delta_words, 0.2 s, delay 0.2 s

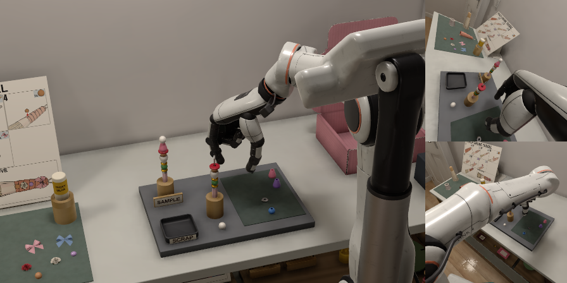R 29 884 1365, 0 100 -1, -88 0 47, 34, tips 21 28 177, 22 105 178, 9 62 105, -14 58 94, -30 56 85. Camera 1016, -1 52 85, 100 3 0

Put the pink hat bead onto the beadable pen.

R right 23 down 9 away 24 ccw 1 close 6t500504500i500494500m500500500r500500499l500500500
